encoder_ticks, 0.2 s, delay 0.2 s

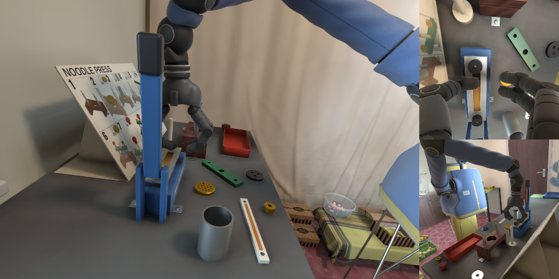R joints 120 16 -118 104 -68 30 -17, 705 -3 92, -11 -3 -99, -97 -20 11, 36, tips 0 -30 159, 15 29 160, -15 29 160. Torso joints 464. Base. Camera 525 463 316, 21 -91 -36, -96 -27 12
3418,2234,705,3226,1278,2385,1852,36,0,-30,159,15,29,160,-15,29,160,464,0,0,2048

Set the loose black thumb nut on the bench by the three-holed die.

3411,2262,705,3214,1279,2345,1904,33,0,-29,158,15,27,160,-15,27,160,464,0,0,2048
